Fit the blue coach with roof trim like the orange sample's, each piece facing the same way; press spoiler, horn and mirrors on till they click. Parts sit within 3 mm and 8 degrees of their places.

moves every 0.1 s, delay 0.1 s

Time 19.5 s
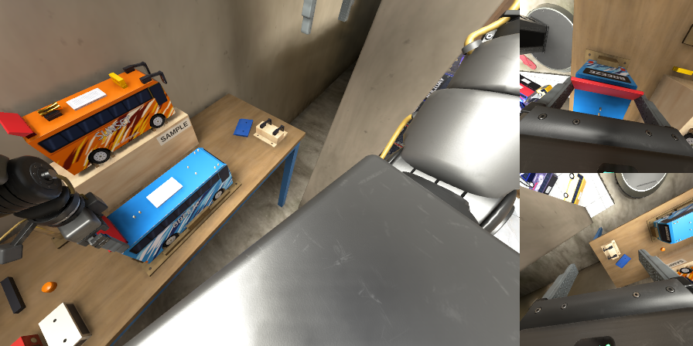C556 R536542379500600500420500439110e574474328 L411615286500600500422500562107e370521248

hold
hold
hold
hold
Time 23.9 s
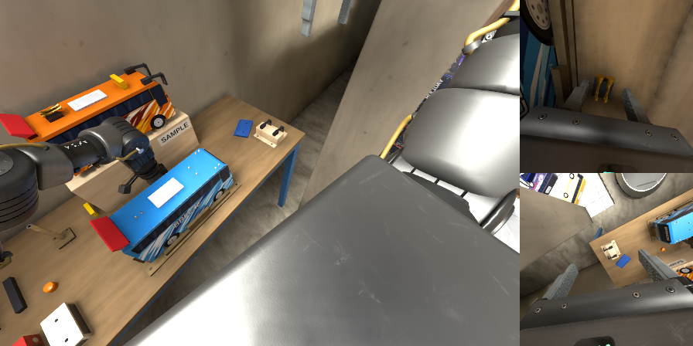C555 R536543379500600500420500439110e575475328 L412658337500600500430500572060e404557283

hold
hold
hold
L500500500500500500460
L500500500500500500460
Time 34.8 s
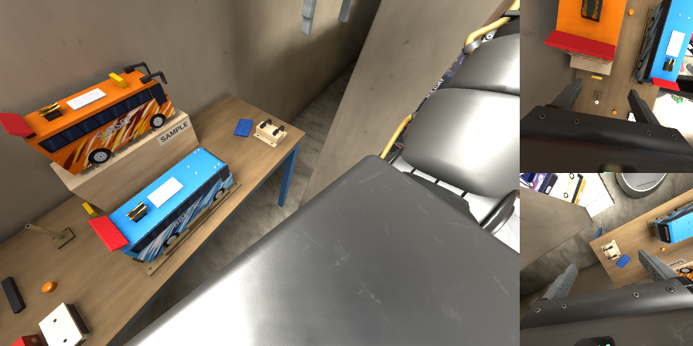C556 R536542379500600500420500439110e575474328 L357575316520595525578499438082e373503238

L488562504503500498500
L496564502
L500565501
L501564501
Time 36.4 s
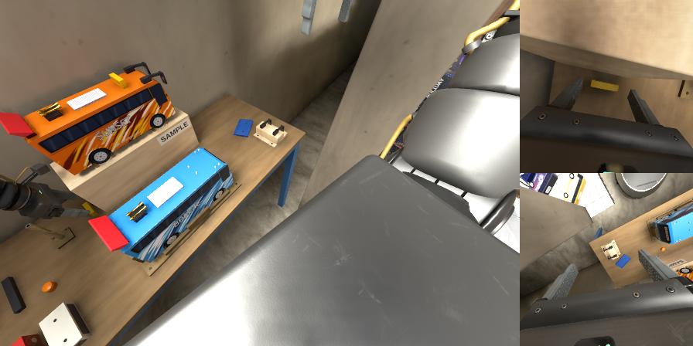C555 R536542379500600500420500439110e575474328 L352645317523593528578500437082e363550246

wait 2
L500502500
L500505501500499500500
L500512501
L500517501
L500520500e503519503
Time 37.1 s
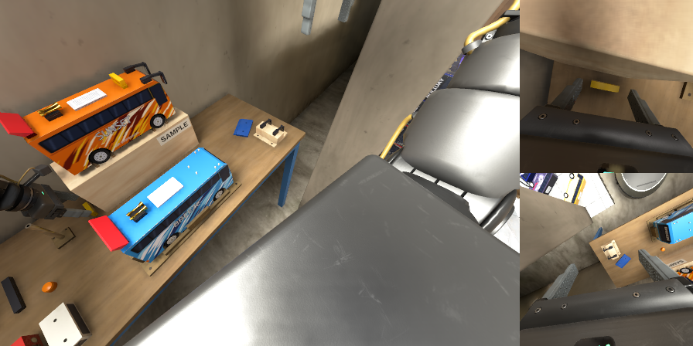C555 R536542379500600500420500439110e574474328 L352647318522593528579500438082e363552246

L500517500
L500512500
L500506500
hold
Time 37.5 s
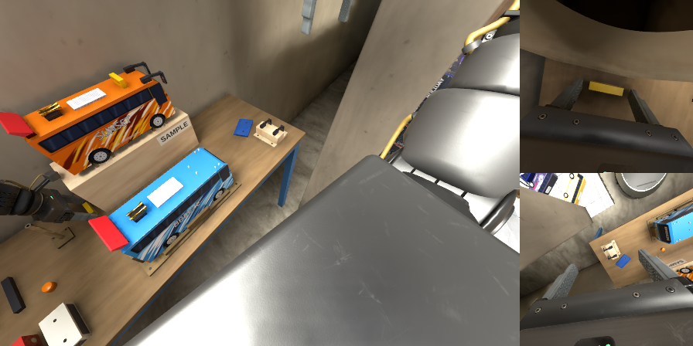C556 R536542379500600500420500439110e575474328 L352654318522593528579500438082e365558247

hold
L500500500500500500460
L500500500500500500460
L500500500500500500460
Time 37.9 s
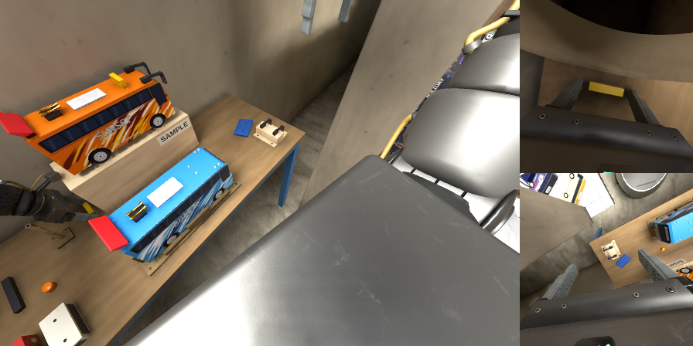C555 R536542379500600500420500439110e574474328 L352654318522593528579500438077e365558247

L500500500500500500460
L500500500500500500460
L500500500500500500490
L500500500500500500490
L500500500500500500490
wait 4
L500495500
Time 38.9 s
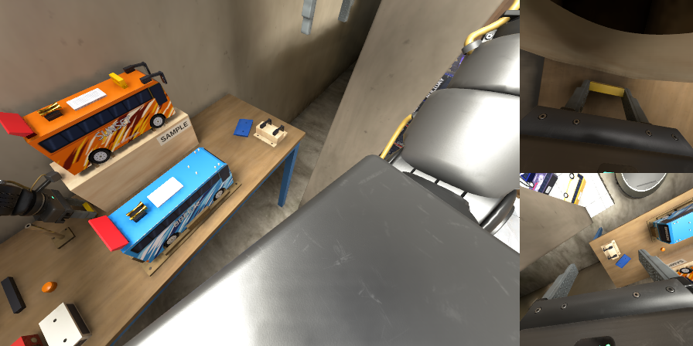C555 R536542379500600500420500439110e574474328 L352654318522593528579500438057e365558248

L500488500
L500473500
L501458500
L501445500
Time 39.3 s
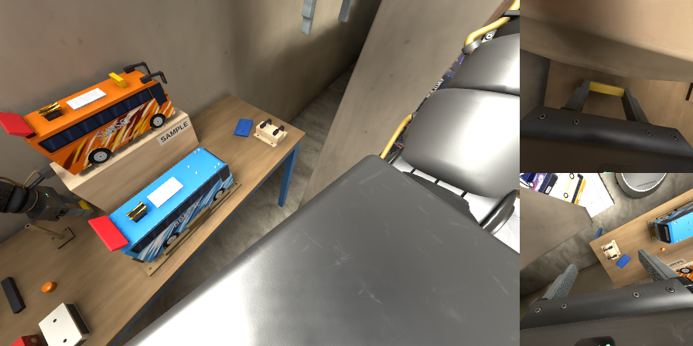C556 R536542379500600500420500439110e575474328 L352647318522593529579500438057e364555246

L500440499
L500437499
L500438499
L500438500
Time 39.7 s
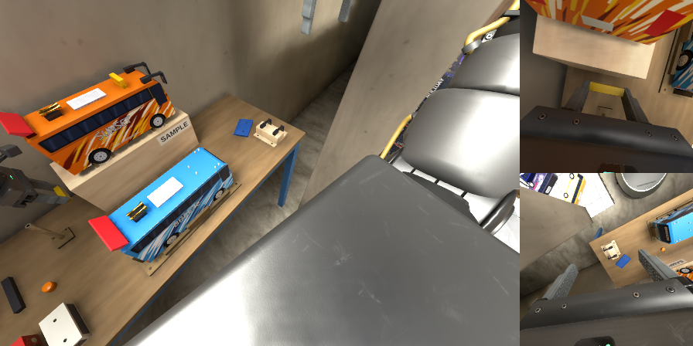C555 R536542379500600500420500439110e574474328 L352623318522593529579501438057e361539242

L500437500
L501435500
L501435500
L500434500
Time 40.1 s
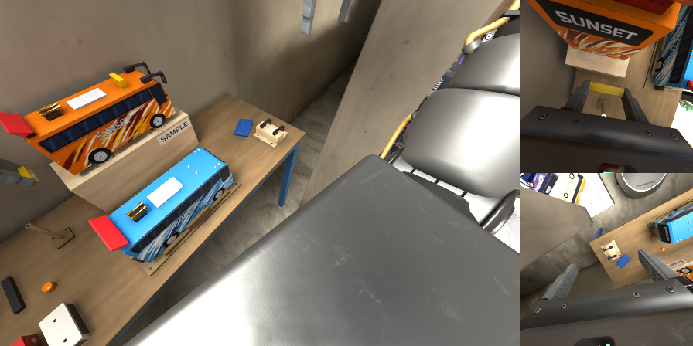C555 R536542379500600500420500439110e574474328 L353597318522593529579500438057e364523239

L501435500499500500500
L505435501
L513439503
L530451505
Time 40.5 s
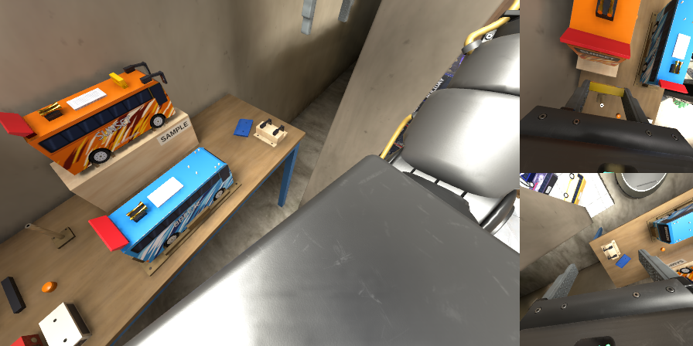C556 R536542379500600500420500439110e575474328 L354571318522593528579500438057e371508241

L548465508
L560480509
L563489510
L564496511
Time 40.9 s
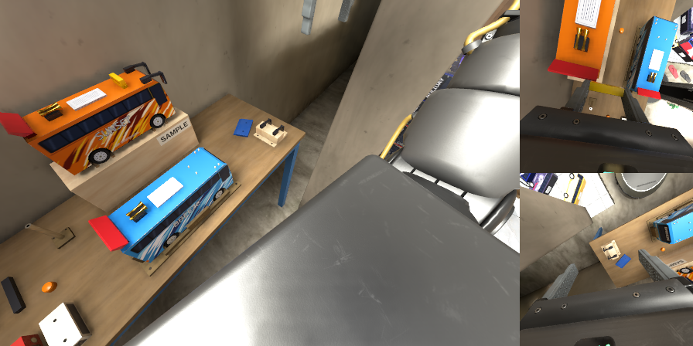C555 R536542379500600500420500439110e574474328 L373558321522594528579500438057e377498240

L565498511
L565501511
L566502511
L565505511
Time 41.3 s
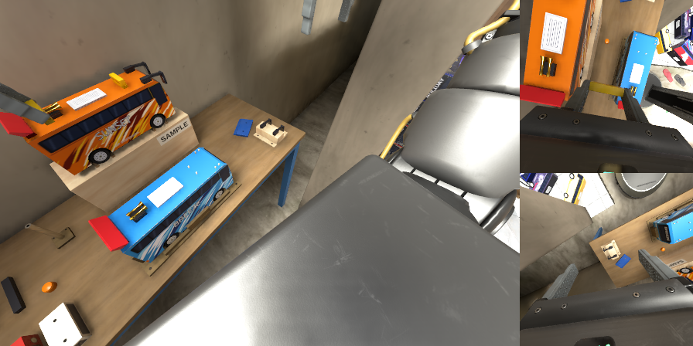C556 R536542379500600500420500439110e574474328 L399558325522594528579500438057e379497241

L564508510
L563514510
L562519510
L558527510
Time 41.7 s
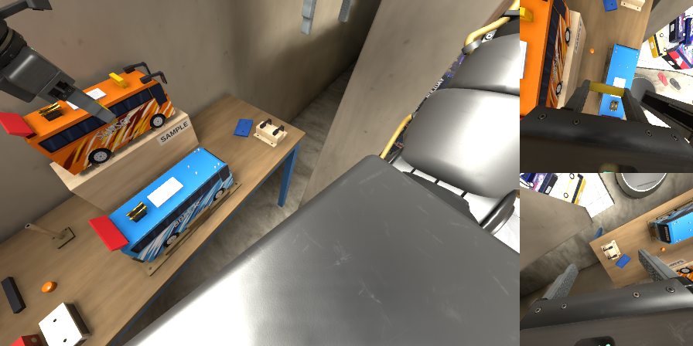C555 R536542379500600500420500439110e574474328 L425562330522594528579500438057e385498250

L553535509
L543546507
L532554505
L518559503
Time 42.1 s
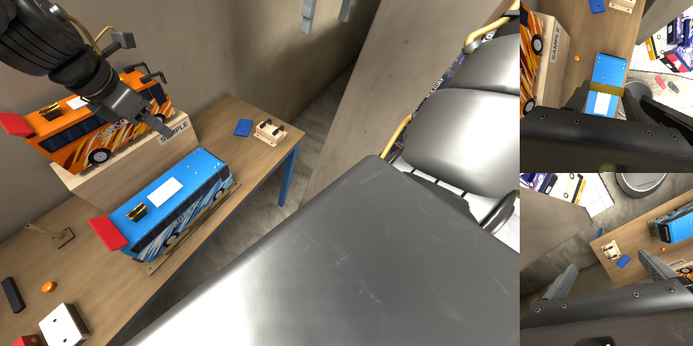C556 R536542379500600500420500439110e574474328 L445578333522594528579500438057e392505263

L509560501e498535517
L503555500e496532512
L500547499
L499535499
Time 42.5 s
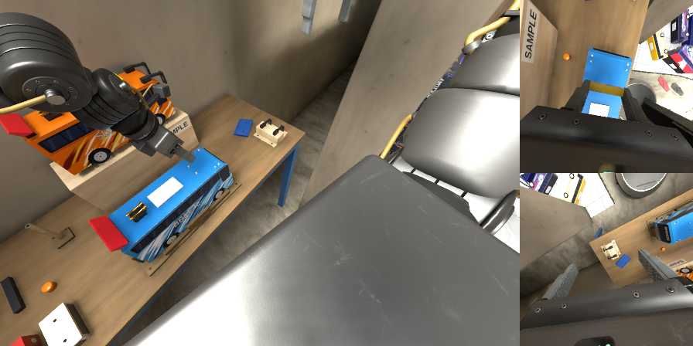C556 R536542379500600500420500439110e575474328 L449601334522593528579500438057e392519270

L500524499
L500513500
L500507500
hold
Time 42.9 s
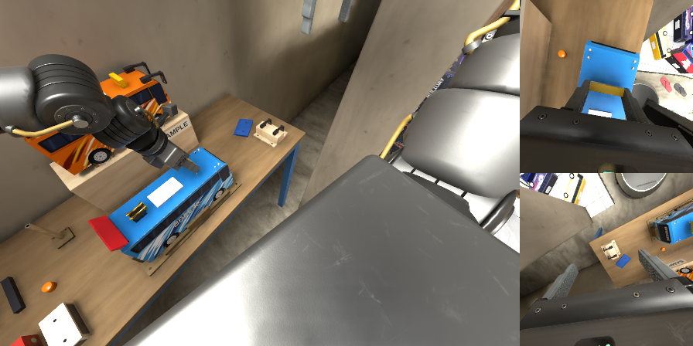C556 R536542379500600500420500439110e574474328 L449610334522593528579500438057e391527272

hold
hold
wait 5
L500503499500501500500
L500505498
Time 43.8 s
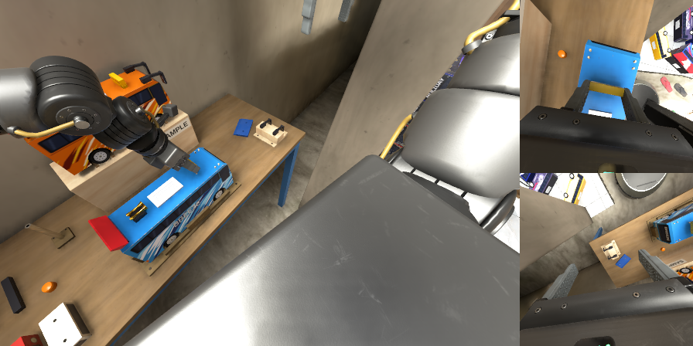C556 R536542379500600500420500439110e574474328 L449610334522593528579500438057e391527273

L500506498
L500505499
L500505499
L501504500
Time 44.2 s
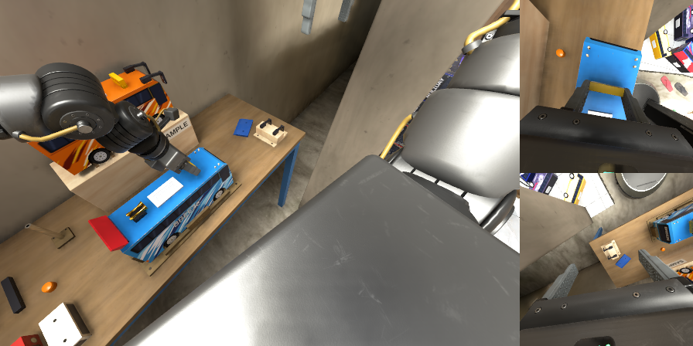C556 R536542379500600500420500439110e574474328 L449613333522593528578500438057e391528273

hold
L500501500
hold
hold
L500502500
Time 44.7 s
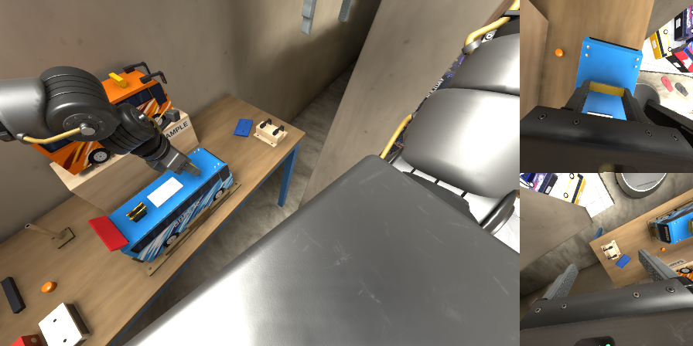C556 R536542379500600500420500439110e574474328 L449614333522593528578500438057e391529273

L500503500
L500503500
L500501500500500500519
hold
